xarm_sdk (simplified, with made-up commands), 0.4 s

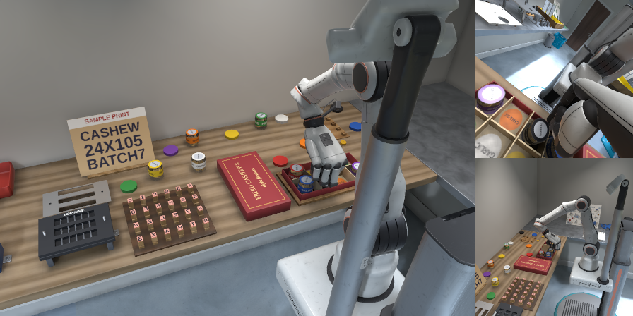R 381 -84 63, 0 1 -100, -100 -8 0, 0, tips 30 62 114, 25 66 176, 9 62 106, -14 57 94, -32 55 85. Camera -435 537 914, 74 -29 -61, -35 -93 1
arm.set_servo_cartesian([381.5, -83.9, 62.6, 179.9, 0.4, -85.5])
arm.set_gripper_position(0)
arm.move_thumb(30.0, 62.2, 114.1)
arm.move_index(25.1, 66.2, 176.3)
arm.move_middle(8.5, 61.8, 105.6)
arm.move_ring(-13.8, 57.0, 94.4)
arm.move_little(-31.7, 54.9, 84.6)

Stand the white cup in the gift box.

arm.set_servo_cartesian([380.5, -73.2, 55.8, 180.0, 0.5, -85.4])
arm.move_thumb(29.9, 62.2, 113.9)
arm.move_index(24.8, 67.8, 177.2)
arm.move_middle(8.5, 61.9, 105.9)
arm.move_ring(-13.8, 57.1, 94.3)
arm.move_little(-31.6, 54.9, 84.5)
